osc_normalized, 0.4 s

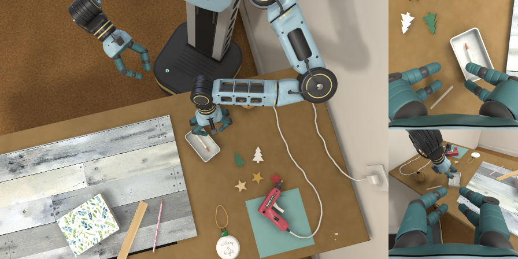R 380 22 241, 18 83 -53, 98 -21 0, 20, tips 19 -18 131, 19 18 131, -19 18 131, -19 -18 131. L 393 291 71, 21 34 -92, 73 -68 -8, 37, tips 19 27 111, 19 -27 112, -19 -28 113, -19 28 114. Camera 572 329 1085, -14 -9 -99, -52 85 0

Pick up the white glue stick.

[0.000, 0.000, 0.000, 0.000, 0.000, 0.000, 0.65, 0.000, 0.000, 0.000, 0.000, 0.000, 0.000, 0.000, 0.000, 0.000, 0.000, 0.000, 0.000, -0.218, -0.091, -0.034, -0.124, 0.164, -0.350, 0.63, 0.000, -0.027, -0.008, 0.000, 0.026, -0.008, 0.000, 0.009, -0.007, 0.000, -0.009, -0.010]
